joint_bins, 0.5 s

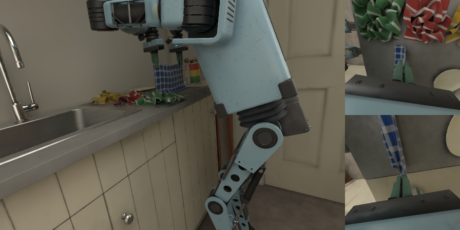R joints -15 128 36 122 115 -71 -39, 394 -294 1071, -1 0 -100, 100 -2 -1, 3. L joints 118 10 -86 101 100 -94 167, 395 -22 1072, 0 1 -100, 97 -24 0, 3. Torso joints 463. Base. Camera -163 771 1064, 51 -82 -26, -86 -50 -12

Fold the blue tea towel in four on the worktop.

98 142 128 103 121 146 119 2 115 126 118 105 113 136 121 0 128 128 128 128
